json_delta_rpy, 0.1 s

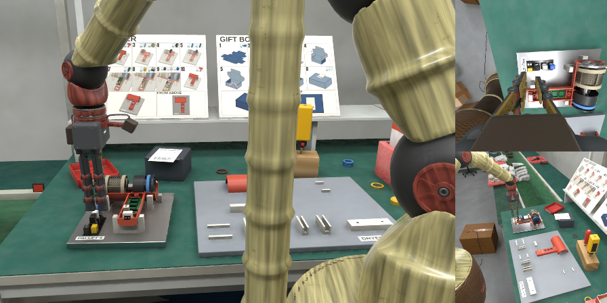R 372 566 100, 0 1 -100, 99 17 0, 20. Base. Camera -377 196 475, 94 11 -32, 12 -99 1

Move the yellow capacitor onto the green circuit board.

{"arm": {"position": {"x": 0.1, "y": 0.7, "z": -6.8}}}
